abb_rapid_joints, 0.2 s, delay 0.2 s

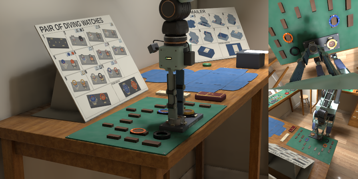R joints -34 36 -31 115 29 37 -10, 464 66 55, -1 -1 -100, -9 -100 1, 35. Torso joints 435. Base. Camera 89 1231 399, 39 -89 -23, -92 -39 -2
MoveAbsJ [-34.0,36.5,-30.5,114.5,29.0,37.0,-10.1], vmax, fine, tool0;
g_MoveTo 35.3;
Set_torso [434.6];
Set_base [0.0,0.0,0.0];

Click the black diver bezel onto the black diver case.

MoveAbsJ [-37.7,36.4,-31.1,112.6,28.0,39.1,-5.6], vmax, fine, tool0;
g_MoveTo 57.3;
Set_base [-0.1,0.0,0.0];
